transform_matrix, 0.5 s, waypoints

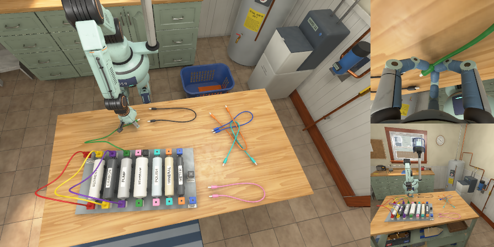R 396 42 21, -8 10 -99, -82 -57 1, 9, tips 0 -15 132, 9 7 130, -6 10 129. Base. Camera 883 216 937, -43 12 -90, 18 98 4
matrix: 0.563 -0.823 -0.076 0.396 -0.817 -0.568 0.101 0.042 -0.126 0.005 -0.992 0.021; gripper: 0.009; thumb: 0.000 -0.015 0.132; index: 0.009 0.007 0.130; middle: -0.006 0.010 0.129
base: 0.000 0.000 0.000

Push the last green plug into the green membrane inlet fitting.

matrix: 0.562 -0.823 -0.077 0.396 -0.817 -0.567 0.101 0.042 -0.127 0.006 -0.992 0.033; gripper: 0.000; thumb: 0.000 -0.006 0.127; index: 0.002 0.001 0.124; middle: -0.001 0.001 0.124
